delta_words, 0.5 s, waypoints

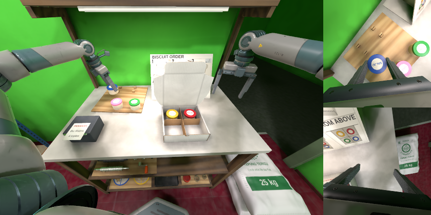R 370 348 511, 0 100 0, 95 0 -31, 128. L -330 381 633, 18 97 19, 73 0 -68, 66. Base. Camera 1295, 0 66 75, 100 0 0

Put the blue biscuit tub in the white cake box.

R right 0 tipaway 0 L right 61 up 44 near 53 tipaway 0 close 6 B500500500
